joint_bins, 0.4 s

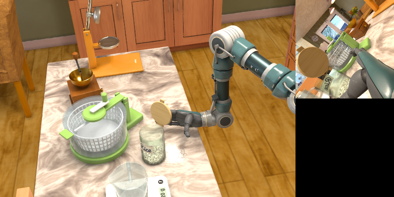R joints 44 112 -131 113 122 90 82, 178 -611 90, 99 -16 1, -16 -99 -2, 96, tips 15 -37 107, 21 130 107, 4 130 108, -13 131 105, -31 124 84. Torso joints 734. Camera 1066 50 1128, -59 -50 -63, -60 80 -7

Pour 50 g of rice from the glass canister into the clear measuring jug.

129 125 134 124 129 123 124 255 128 135 134 128 121 133 128 121 134 128 120 134 130 121 136 128
